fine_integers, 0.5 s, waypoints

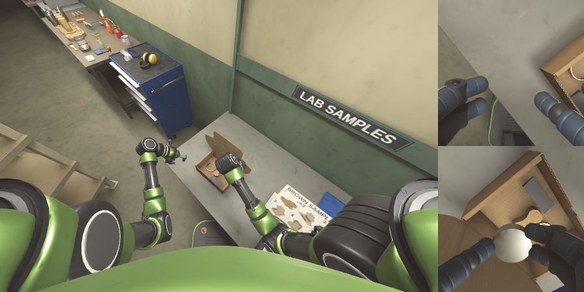R 417 -67 197, 17 14 -98, -26 96 9, 29, tips 0 -24 145, 12 21 146, -12 24 146. L 491 245 186, 15 -8 -99, 7 -99 10, 44, tips 0 31 146, 12 -30 146, -12 -30 147. Base. Head 0 58. Camera 102 1 974, 53 0 -85, 0 -100 0
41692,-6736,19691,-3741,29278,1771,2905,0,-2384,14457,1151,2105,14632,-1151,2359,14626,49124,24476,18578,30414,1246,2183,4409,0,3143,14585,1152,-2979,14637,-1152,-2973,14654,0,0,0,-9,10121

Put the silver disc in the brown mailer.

44870,-4551,11886,-4795,31021,-54,1421,0,-1028,13984,1152,927,14245,-1152,1227,14288,49033,24493,18604,30413,1243,2192,4403,0,3137,14590,1152,-2932,14665,-1152,-2982,14647,-7,-1,-1,-2,10122
